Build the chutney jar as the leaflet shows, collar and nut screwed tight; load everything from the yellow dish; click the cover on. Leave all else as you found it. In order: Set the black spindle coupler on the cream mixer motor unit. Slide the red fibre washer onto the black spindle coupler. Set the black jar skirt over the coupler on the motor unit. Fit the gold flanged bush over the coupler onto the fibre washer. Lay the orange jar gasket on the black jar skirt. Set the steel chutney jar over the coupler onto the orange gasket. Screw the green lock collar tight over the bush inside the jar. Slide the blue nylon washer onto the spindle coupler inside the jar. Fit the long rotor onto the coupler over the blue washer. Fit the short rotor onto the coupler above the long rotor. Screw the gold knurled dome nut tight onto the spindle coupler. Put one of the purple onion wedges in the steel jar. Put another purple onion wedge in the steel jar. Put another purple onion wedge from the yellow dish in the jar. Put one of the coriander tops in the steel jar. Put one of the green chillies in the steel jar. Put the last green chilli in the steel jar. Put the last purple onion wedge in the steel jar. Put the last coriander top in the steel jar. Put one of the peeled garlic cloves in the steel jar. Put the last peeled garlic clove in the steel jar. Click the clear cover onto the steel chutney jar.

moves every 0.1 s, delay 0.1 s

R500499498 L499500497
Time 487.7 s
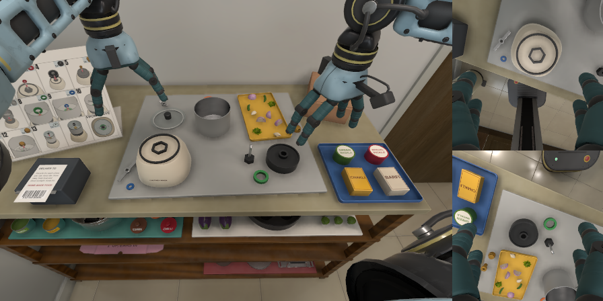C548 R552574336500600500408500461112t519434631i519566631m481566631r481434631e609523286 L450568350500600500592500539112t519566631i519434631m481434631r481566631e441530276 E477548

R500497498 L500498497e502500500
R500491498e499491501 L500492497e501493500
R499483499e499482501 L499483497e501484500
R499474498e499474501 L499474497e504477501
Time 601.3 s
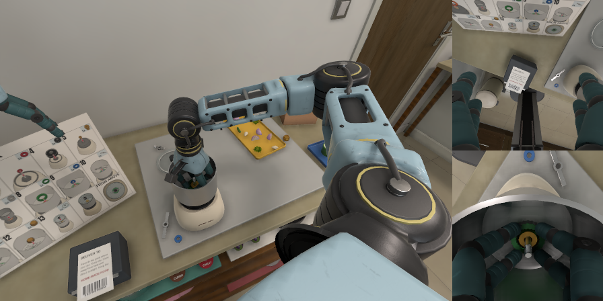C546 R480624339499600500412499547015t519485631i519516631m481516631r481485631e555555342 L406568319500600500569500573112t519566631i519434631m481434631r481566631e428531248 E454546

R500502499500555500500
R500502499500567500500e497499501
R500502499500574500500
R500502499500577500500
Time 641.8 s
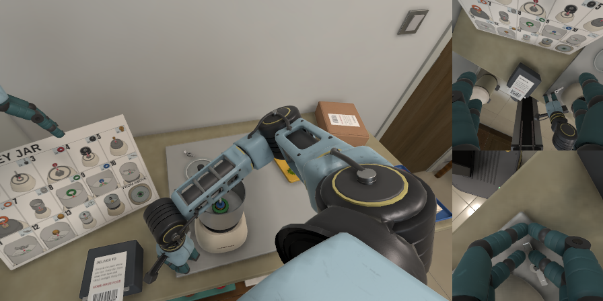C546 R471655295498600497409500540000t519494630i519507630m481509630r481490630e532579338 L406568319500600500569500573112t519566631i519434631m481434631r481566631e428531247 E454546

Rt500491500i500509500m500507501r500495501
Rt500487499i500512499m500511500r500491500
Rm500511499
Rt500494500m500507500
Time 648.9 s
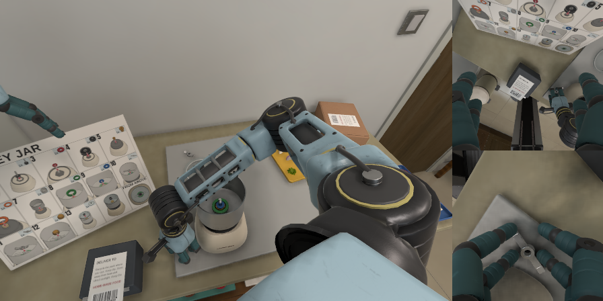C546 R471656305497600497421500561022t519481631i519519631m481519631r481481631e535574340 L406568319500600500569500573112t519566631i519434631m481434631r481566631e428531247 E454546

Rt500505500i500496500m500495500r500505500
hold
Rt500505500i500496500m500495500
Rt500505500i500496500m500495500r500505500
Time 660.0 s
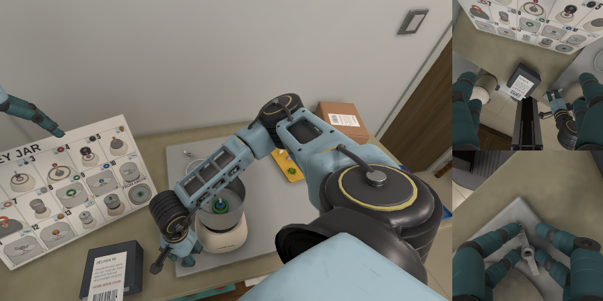C546 R472656301499600496409500541014t519485631i519515631m481515631r481485631e533572340 L406568319500600500569500573112t519566631i519434631m481434631r481566631e428531247 E454546

Rt500505500i500495500m500501500r500501500
Rt500505500m500501500
Rt500499500i500495500
Rt500498500i500495500
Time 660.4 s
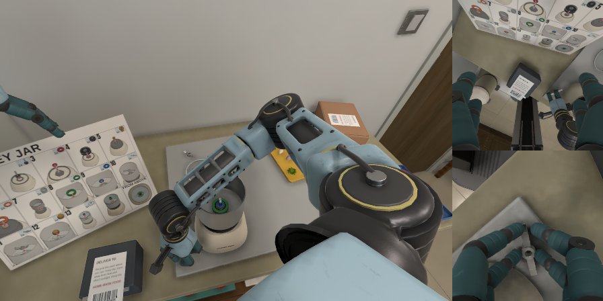C546 R472656301499600496409500541005t519489631i519510631m481516631r481485632e533572340 L406568319500600500569500573112t519566631i519434631m481434631r481566631e428531247 E454546

Ri500495500m500499500
Rt500501500i500497500r500502500
Rt500504499i500496498m500494498r500507498
Rt500506498i500494497m500490497r500510497
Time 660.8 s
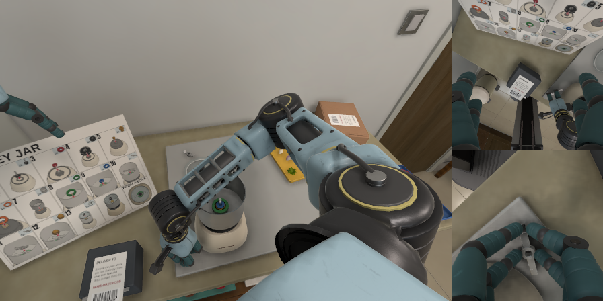C546 R472656301499600496409500541001t519488631i519506631m481516631r481486631e533572340 L406568319500600500569500573112t519566631i519434631m481434631r481566631e428531247 E454546

Ri500495497
Rt500504499i500496498r500508497
Rt500504499i500495498m500492497r500507497
R501501499t500505498i500494497m500493497r500506497
Rt500505498i500493497r500507497
hold
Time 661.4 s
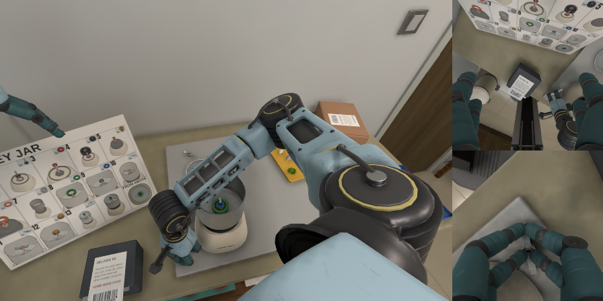C546 R472655302499600497409500541000t519492630i519504629m481510630r481492630e533572340 L406568319500600500569500573112t519566631i519434631m481434631r481566631e428531247 E454546

hold
R501500494500494500500
R502498487500489500500t500501500i500499500m500499500r500501500
R502498479500481500500
R503499473500476500500t500501500
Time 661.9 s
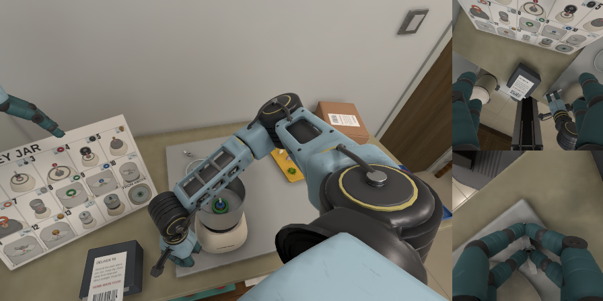C546 R473655299499600496405500533000t519491631i519504630m481510630r481492630e532572340 L406568319500600500569500573112t519566631i519434631m481434631r481566631e428531247 E454546

R502500474500476500500i500498499
R502501477500479500500t500503499i500497499m500498500r500502500
R502501485
R501500491500493500500
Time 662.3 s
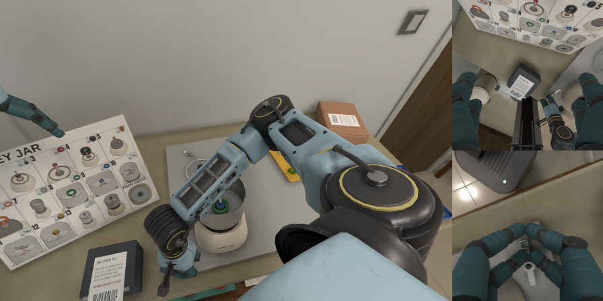C546 R473655292499600496401500510000t519491631i519504630m481509630r481494630e528573339 L406568319500600500569500573112t519566631i519434631m481434631r481566631e428531247 E454546

R501500496t500499500i500501500m500502500r500497500
Rt500494500i500509500m500507501r500492501
Rt500490500i500514500m500510501r500488501
Ri500512501r500490501
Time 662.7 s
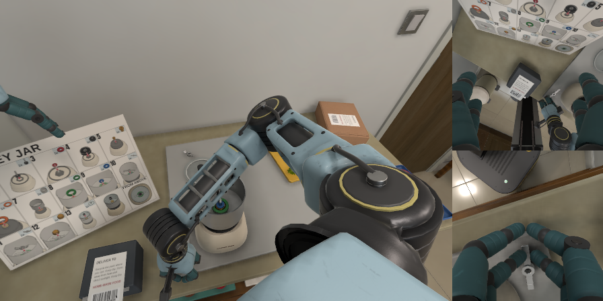C546 R473655291500600496400500508009t519486631i519511630m481514631r481487630e528573339 L406568319500600500569500573112t519566631i519434631m481434631r481566631e428531247 E454546

hold
hold
Ri500502500
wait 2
R500498504498502500500t500501500i500496499m500497499r500503499
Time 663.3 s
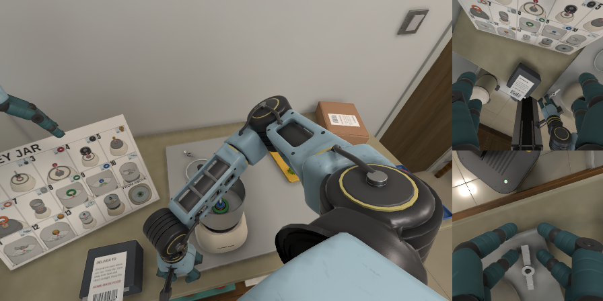C546 R473655291500600496400500508022t519481631i519519631m481519631r481481631e528573339 L406568319500600500569500573112t519566631i519434631m481434631r481566631e428531247 E454546

R500497510497505501500t500504499i500491498m500492498r500508498
R500496516495507501500t500501500i500498500m500498500r500502500
R501496518495508501500t500504499i500495498m500494498r500506498
R500497517495507501500t500500501i500503501m500503501r500497501
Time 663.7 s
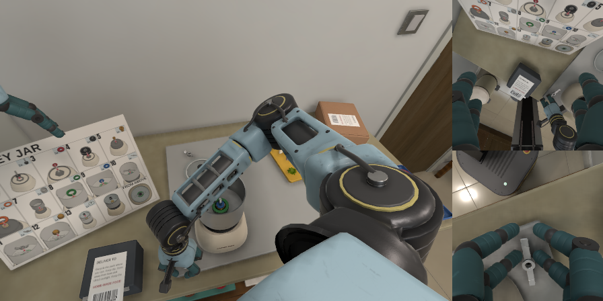C546 R473655295499600492401500514014t519484630i519514630m481514630r481486630e532571340 L406568319500600500569500573112t519566631i519434631m481434631r481566631e428531247 E454546

R500500514496506500500t500499501
hold
R500501504499503500500
hold
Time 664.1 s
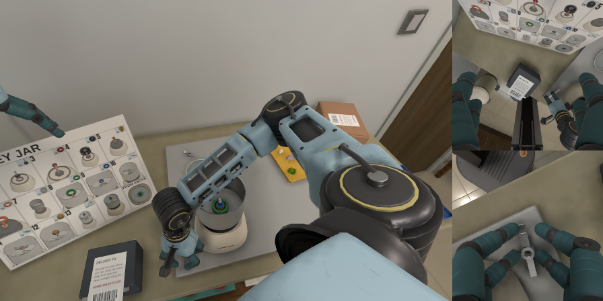C546 R473655299498599488402500519017t519483631i519516631m481517631r481483631e535571341 L406568319500600500569500573112t519566631i519434631m481434631r481566631e428531247 E454546

Ri500501500
hold
Rt500505500i500495500m500496500r500504500
Ri500495500
Rt500505500i500495500m500496500r500504500
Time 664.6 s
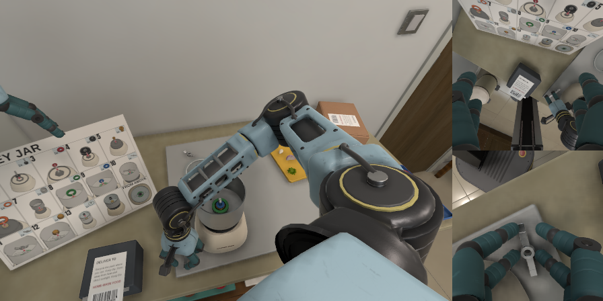C546 R473655299498599488402500520013t519485631i519515631m481515631r481485631e536571341 L406568319500600500569500573112t519566631i519434631m481434631r481566631e428531247 E454546

Rt500505500i500495500m500496500r500504500
Rt500505500i500495500m500496500r500504500
Rt500505500i500495500m500496500r500505500
Rt500505500i500495500m500495500r500505500
